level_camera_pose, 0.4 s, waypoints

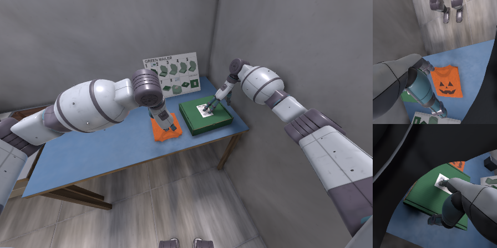R 256 569 639, 28 96 7, -91 29 -29, 119, tips 21 23 153, 36 167 131, 6 193 122. L -132 447 417, -31 64 70, -60 -71 38, 119, tips 21 13 152, 30 -130 153, 6 -130 155. Base. Head 0 50. Camera 1457, 0 77 64, 100 0 0
R564642410528596507409529471119t500500500i500500500m500500500 L467612354469564570440429538119t500500500i500500500m500500500 B500500500 E500500

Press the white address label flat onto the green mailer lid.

R565643410531595507410532471119t500499500i500498502m500488514 Lt500500501m500501500
